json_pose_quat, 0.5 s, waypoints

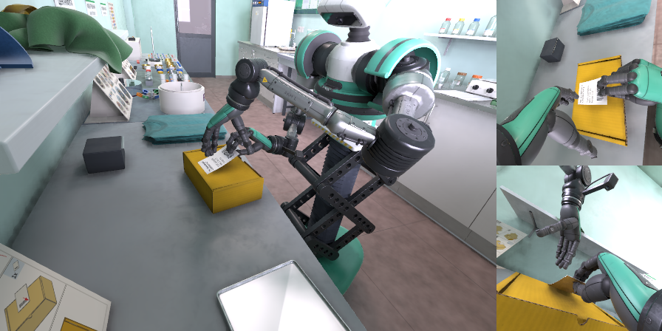R 479 73 894, 90 14 -40, 42 -8 90, 0, tips 15 43 123, 23 53 124, 6 57 123, -10 43 56, -22 42 51. L 504 148 939, -18 18 -97, -71 66 25, 96, tips 15 12 123, 21 -106 124, 4 -106 126, -13 -107 122, -28 -104 102. Base. Camera 672 732 1244, -31 -81 -50, -95 32 7
{"right": {"position": [0.479, 0.073, 0.894], "rotation": [0.323, 0.590, 0.595, 0.440], "gripper": 0.000, "thumb": [0.015, 0.043, 0.123], "index": [0.023, 0.053, 0.124], "middle": [0.006, 0.057, 0.123], "ring": [-0.010, 0.043, 0.056], "little": [-0.022, 0.042, 0.051]}, "left": {"position": [0.504, 0.148, 0.939], "rotation": [0.047, 0.396, -0.909, -0.118], "gripper": 0.096, "thumb": [0.015, 0.012, 0.123], "index": [0.021, -0.106, 0.124], "middle": [0.004, -0.106, 0.126], "ring": [-0.013, -0.107, 0.122], "little": [-0.028, -0.104, 0.102]}, "base": [0.000, 0.000, 0.000]}

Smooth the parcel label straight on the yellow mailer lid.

{"right": {"thumb": [0.016, 0.049, 0.121], "index": [0.022, 0.049, 0.123], "middle": [0.006, 0.056, 0.123], "ring": [-0.010, 0.044, 0.056], "little": [-0.021, 0.041, 0.052]}, "left": {"position": [0.510, 0.120, 0.892], "rotation": [0.046, 0.397, -0.909, -0.118], "index": [0.021, -0.107, 0.124], "ring": [-0.013, -0.106, 0.122]}}
